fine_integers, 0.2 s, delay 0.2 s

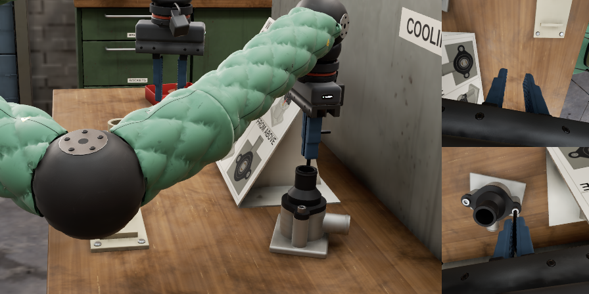R 805 -355 138, 1 0 -100, 3 100 0, 6. L 599 -220 203, 0 0 -100, -96 26 0, 26. Base. Camera 367 -1386 543, 25 90 -34, 97 -26 4
80488,-35463,13793,507,31352,6,563,59852,-21999,20255,19038,-24956,-58,2561,0,0,0

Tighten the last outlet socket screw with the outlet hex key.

80402,-35482,13587,14337,27924,15,0,59877,-22003,20269,19038,-24955,-60,2561,-7,0,0
